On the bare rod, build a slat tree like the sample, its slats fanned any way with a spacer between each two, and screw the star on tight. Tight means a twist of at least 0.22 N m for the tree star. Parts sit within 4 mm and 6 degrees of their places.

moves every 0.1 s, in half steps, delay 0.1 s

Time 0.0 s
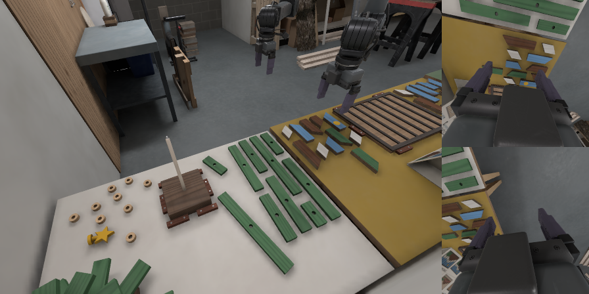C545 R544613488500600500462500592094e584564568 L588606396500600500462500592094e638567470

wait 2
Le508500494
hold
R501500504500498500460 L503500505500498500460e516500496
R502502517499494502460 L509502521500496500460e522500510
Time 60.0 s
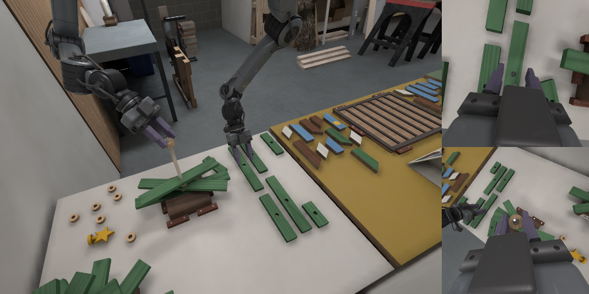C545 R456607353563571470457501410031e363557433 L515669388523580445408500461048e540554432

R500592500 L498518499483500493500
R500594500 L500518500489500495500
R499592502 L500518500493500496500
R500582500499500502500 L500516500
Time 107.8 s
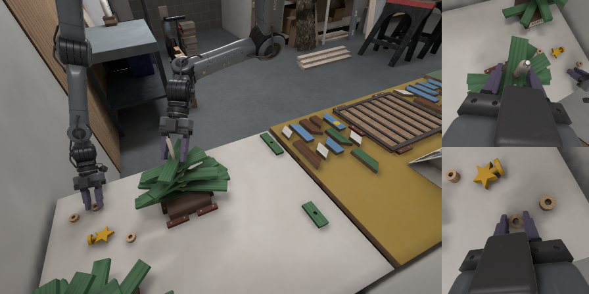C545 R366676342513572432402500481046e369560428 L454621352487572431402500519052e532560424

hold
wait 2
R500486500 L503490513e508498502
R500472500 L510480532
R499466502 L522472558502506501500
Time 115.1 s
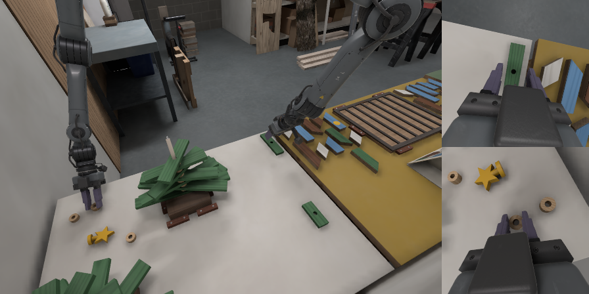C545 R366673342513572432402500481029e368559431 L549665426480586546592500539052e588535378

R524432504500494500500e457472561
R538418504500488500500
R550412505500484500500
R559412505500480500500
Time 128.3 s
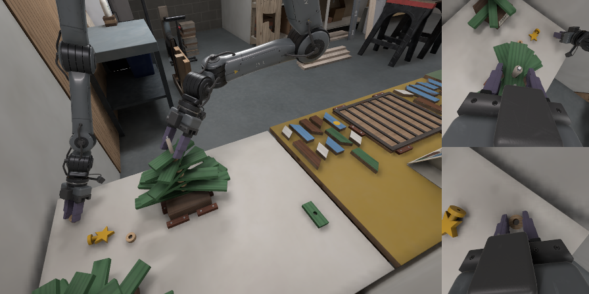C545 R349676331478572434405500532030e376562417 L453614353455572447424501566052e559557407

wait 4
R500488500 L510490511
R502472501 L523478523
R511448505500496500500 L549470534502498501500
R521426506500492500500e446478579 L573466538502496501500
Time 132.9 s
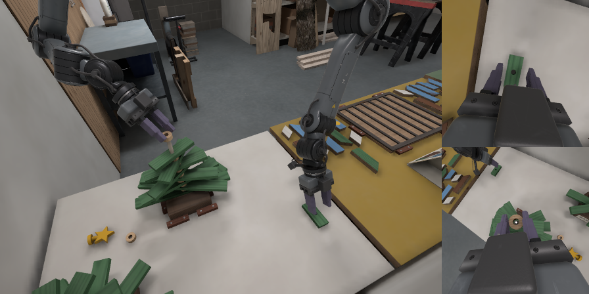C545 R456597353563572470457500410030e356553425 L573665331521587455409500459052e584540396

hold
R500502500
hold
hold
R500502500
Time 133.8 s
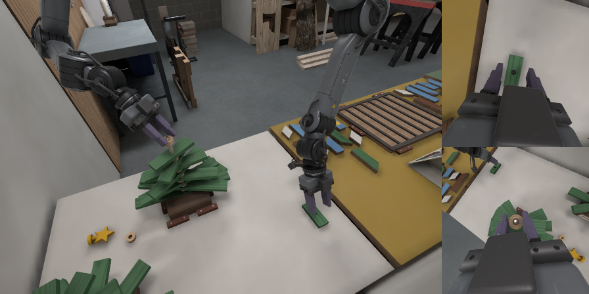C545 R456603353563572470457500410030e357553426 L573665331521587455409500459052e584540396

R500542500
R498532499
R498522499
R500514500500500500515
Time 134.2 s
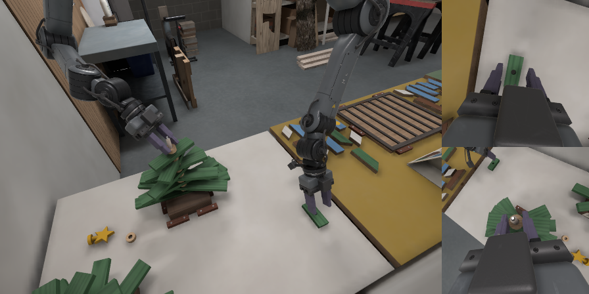C545 R456610353563572470457500410030e358554428 L573665331521587455409500459052e584540396

hold
hold
hold
hold
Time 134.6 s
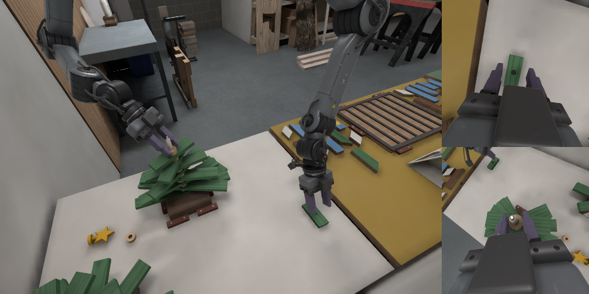C545 R456611353563572470457500410045e359555428 L573665331521587455409500459052e584540396

hold
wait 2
R490490506
R478476513
R462462527
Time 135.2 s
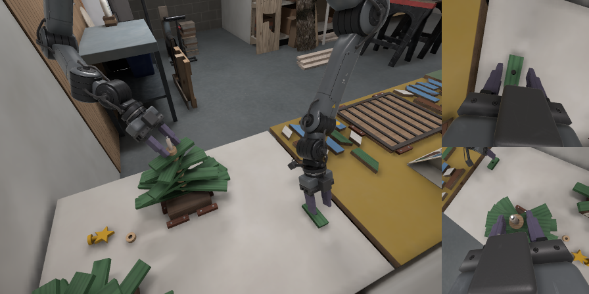C545 R455609354563572470457500410045e356553429 L573665331521587455409500459052e584540396

R454454541500502500500
R461466554501504502500
R475484562502508507506
R496508569504510507500
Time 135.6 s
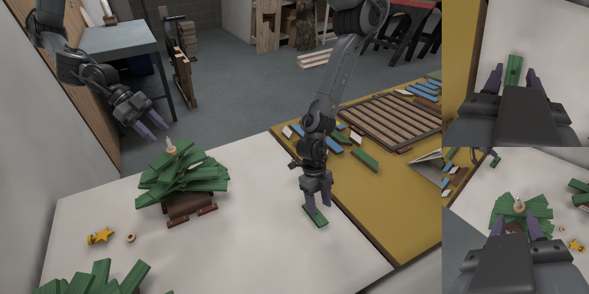C545 R446602364561573469455500411045e347545439 L572665331520587455409500459052e584540396

R511528573506512508500
R524546573508516510500e525506561
R535558569507518512500e544516561
R541566563507518512500
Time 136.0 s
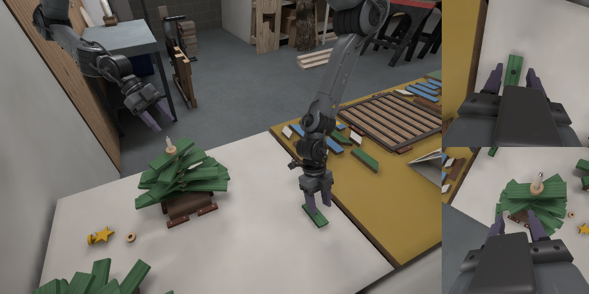C545 R449609380552579467446501416051e352546452 L572665331521587455409500459052e584540396

R543572555507518512500
R544578545507516512500
R547580535508514510500
R550582524504510507500
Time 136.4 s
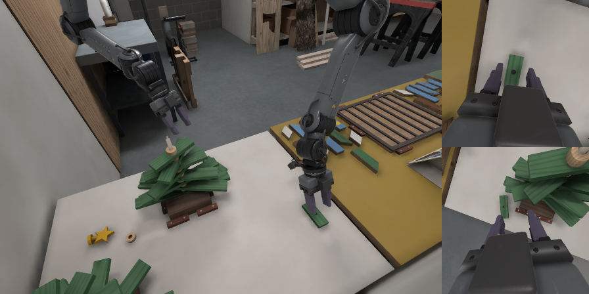C545 R459625391541585466436500424051e368553460 L573665331521587455409500459052e584540396

R552584516503506505500
R549584509
R549584501
R547584494
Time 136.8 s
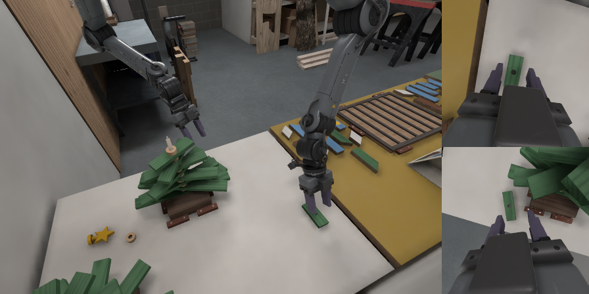C545 R470644394537587466433500426051e384560457 L573665331521587455409500459052e584540396

R546580491
R540568490
R532554490
R520538493
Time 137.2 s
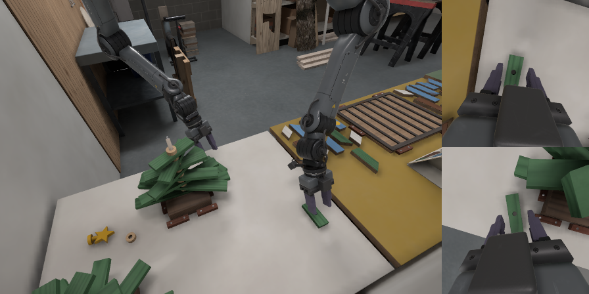C545 R480661392537587466433500426051e397564450 L573665331521587455409500459052e584540396

R512522495
R505508497
hold
hold
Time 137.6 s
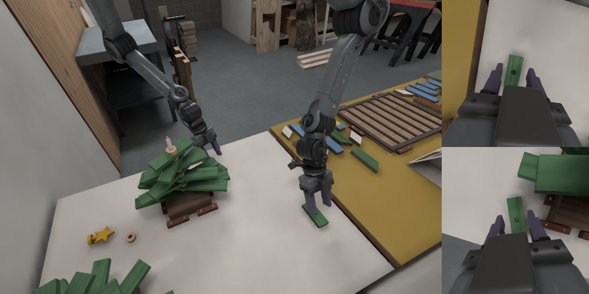C545 R482665391537587466433500426051e400565449 L573665331521587455409500459052e584540396

R500508500497502495500
R501518498492502490500
R501524498487502486500
R501524498484502483500
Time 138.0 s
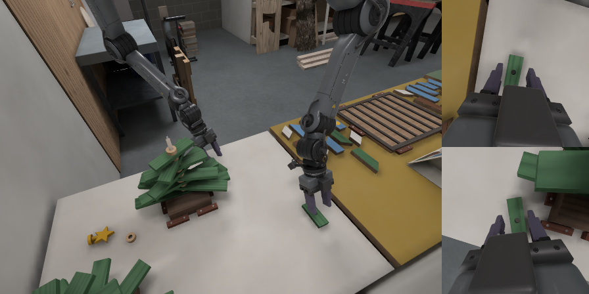C545 R483668391541583462432500427051e400565448 L573665331521587455409500459052e584540396

R500522500484502483500
R499520502487500486500
R500518500492500490500
R500518500495500495500
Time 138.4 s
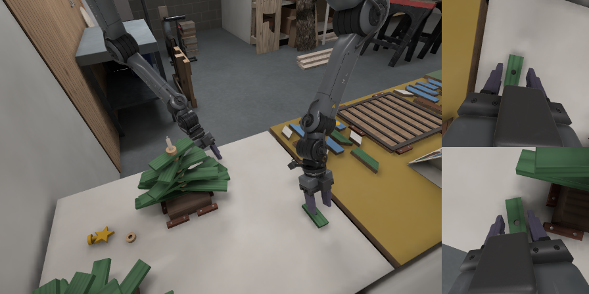C545 R483672391549574454431500427051e402566446 L573665331521587455409500459052e584540396

R500516500
R500514500498500499460
R501508498500500500460
R500504500500500500460
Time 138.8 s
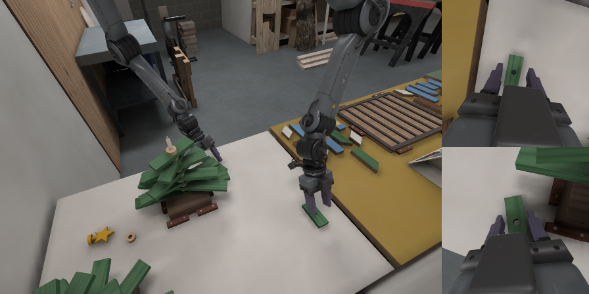C545 R483676391550572452431500428051e405566444 L573665331521587455409500459052e584540396

hold
R499502502500500500460
R500500500500500500490
R500500500500500500490
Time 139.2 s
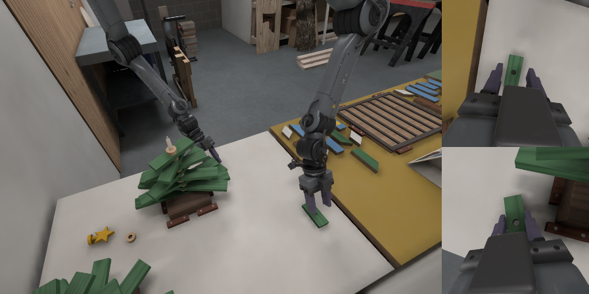C545 R483676391550572452431500428039e405566444 L573665331521587455409500459052e584540396

R500500500500500500490
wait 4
R500490500
R501474502
R506452510e464494526
R510434515
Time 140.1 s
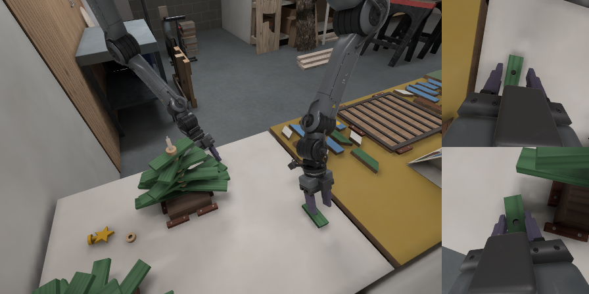C545 R483670392550572452431500427039e401565447 L573665331521587455409500459052e584540396

R516428525500498500500
R521430528500496500500
R522428518500494500500
R518420501498494499500
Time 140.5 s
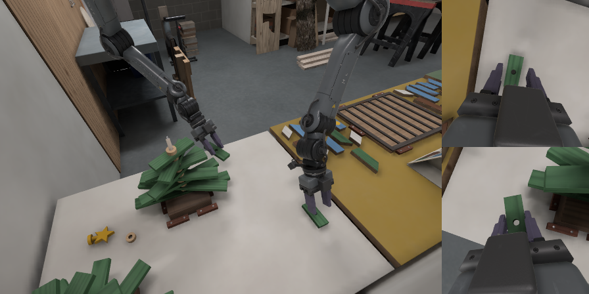C545 R487654397552572454433500425039e394562456 L573665331521587455409500459052e584540396

R510414480498494499500
R506408469501492498500
R503408457501490498500
R500410452500490500500
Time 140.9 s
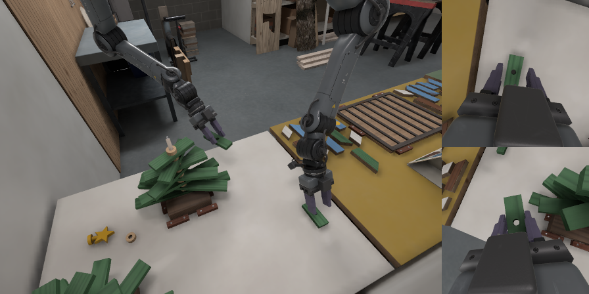C545 R489634391555572457438500422039e387561456 L573665331521587455409500459052e584540396

R497410449500490500500e474502474
R497412449498490499500e475504469
R493414448498490499500
R491414448500490500500
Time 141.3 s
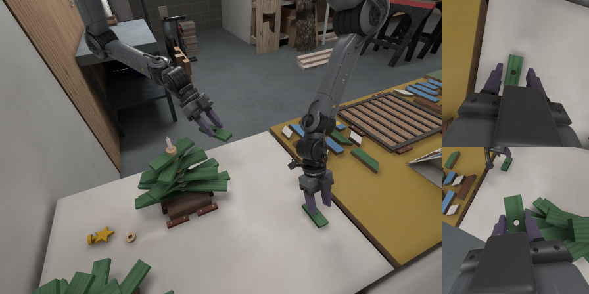C545 R488615380558572461444500417039e381561451 L573665331521587455409500459052e584540396

R484416444500490500500
R478418442501490498500
R468426442501490498500
R455434443500490500500
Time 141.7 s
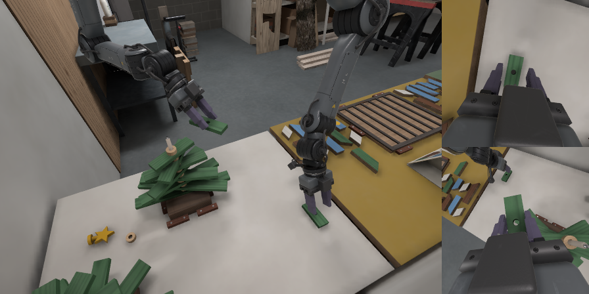C545 R483597367561571465450500413039e379563442 L573665331521587455409500459052e584540396

R439454451502490501500
R428474458502492501500
R422494465502494501500
R425506470502494499500
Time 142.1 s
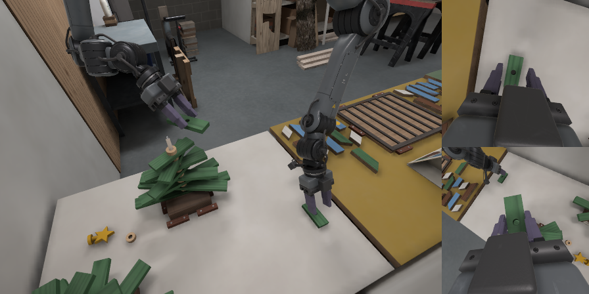C545 R468590358562572469455500410039e372562432 L573665331521587455409500459052e584540396

R438512475 L500500500
R453516481500500500500
R472518490
R487516494
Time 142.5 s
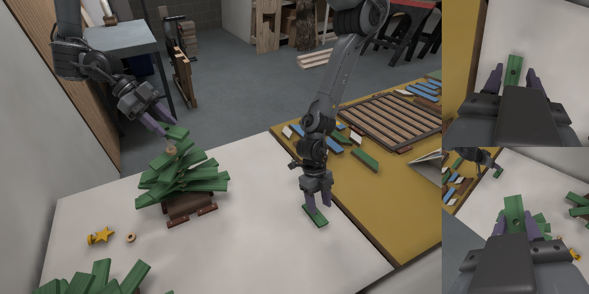C545 R457593353563572470457500410039e365558431 L573665331521587455409500459052e584540396

R497510497
R500504500
hold
hold
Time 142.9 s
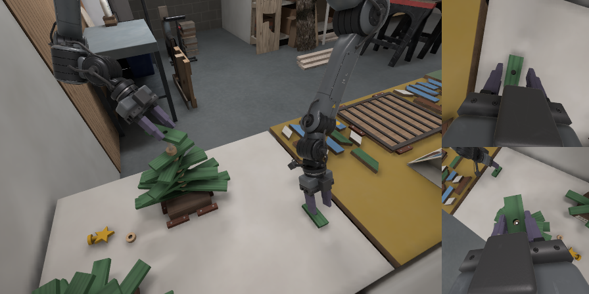C545 R456594353563572470457500410039e365558431 L573665331521587455409500459052e584540396

hold
R502500501
R502502501
R502506501
R500510500
R500512500
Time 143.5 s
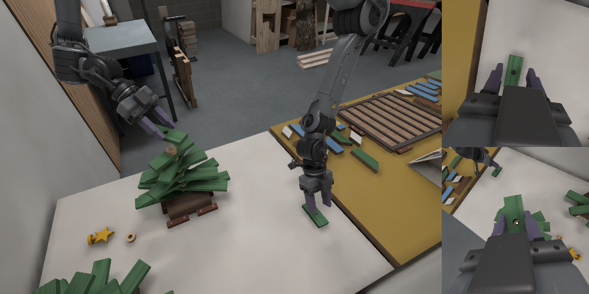C545 R457595353563572470457500410039e366559432 L573665331521587455409500459052e584540396

R500510500
R500510500
R500510500
R500508500
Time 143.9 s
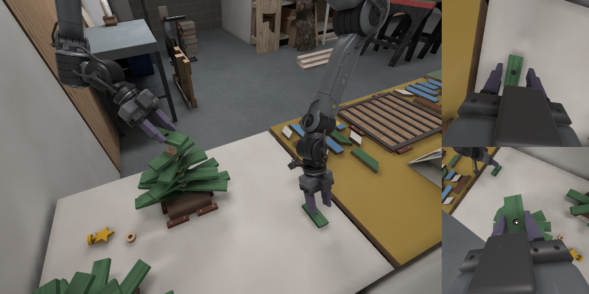C545 R457598353563572470457500410039e366559433 L573665331521587455409500459052e584540396

R500504500
hold
hold
R500512500
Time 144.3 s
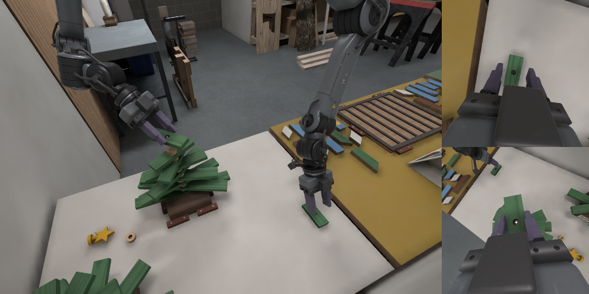C545 R457598353563572470457500410039e366559433 L573665331521587455409500459052e584540396

R500524500
R500534500
R498536499
R498528499
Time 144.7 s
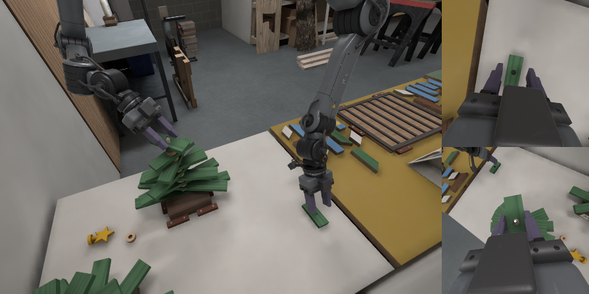C545 R457605353563572470457500410039e367559435 L573665331521587455409500459052e584540396

R500516500500500500513
R500508500
hold
hold
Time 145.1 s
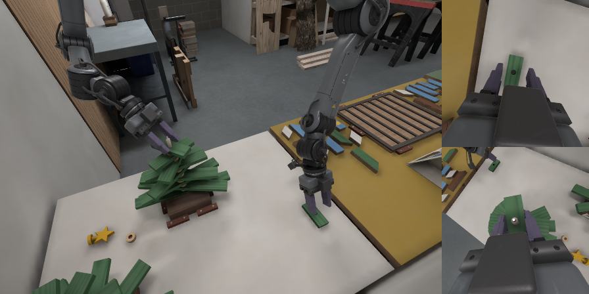C545 R457608353563572470457500410052e367559435 L573665331521587455409500459052e584540396

hold
hold
R486490507
R470478513
R446466515
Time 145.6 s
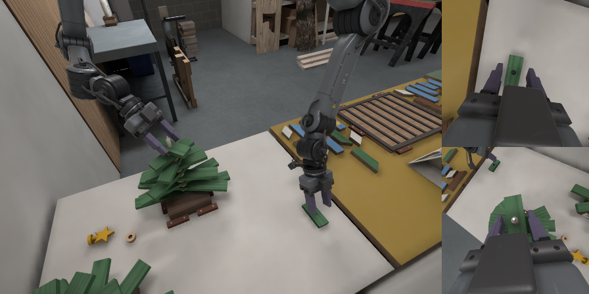C545 R454606354563572470457500410052e364558436 L573665331521587455409500459052e584540396

R430462514
R421476502
R421496487500500500494
R426518468
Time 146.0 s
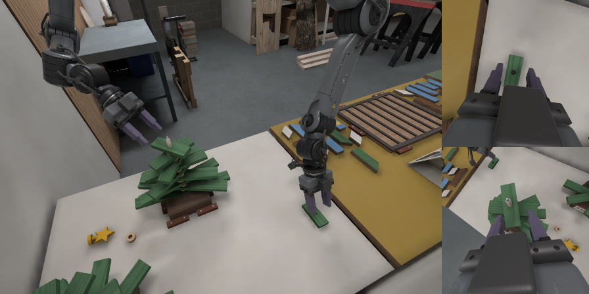C545 R439600356563572470457500410052e353550439 L572665331521587455409500459052e584540396

R431540455
R441558443501502502500
R451568437502506507500
R460574433504510509500
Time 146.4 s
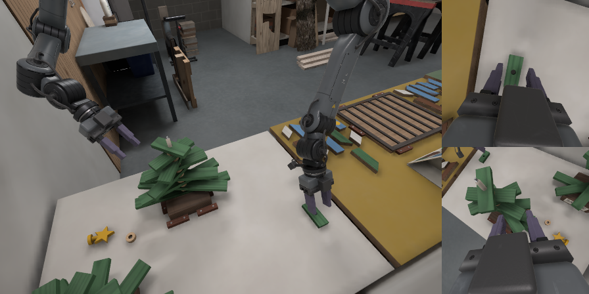C545 R424610345561573470456500410046e352550432 L572665331521587455409500459052e584540396

R466578433507514512500
R470580432509516515500
R472580433508518517500
R476580434510516517500
